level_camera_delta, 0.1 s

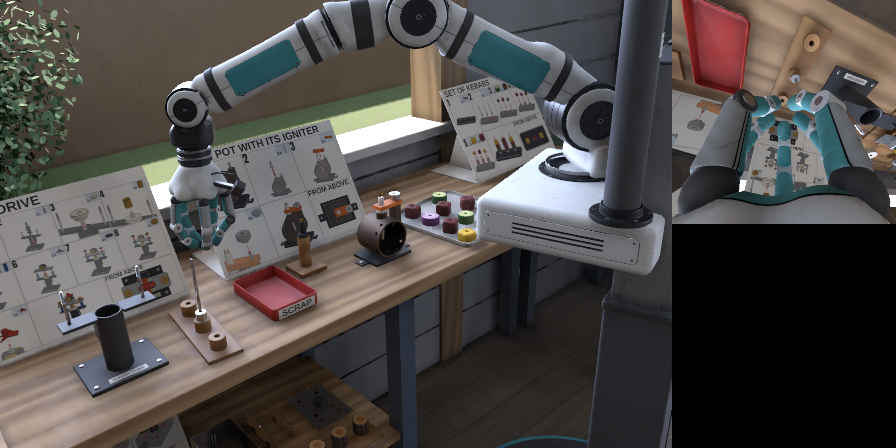R -279 472 1060, -5 100 0, -100 -5 -5, 24, tips 0 -20 147, 19 -6 146, 12 16 147, -11 16 146, -19 -6 146. Base. Camera 665, -3 40 92, 100 7 0

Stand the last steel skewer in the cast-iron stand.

R478504483500498495501t500500500i500500500m500500500r500500500l500500500 B500500500
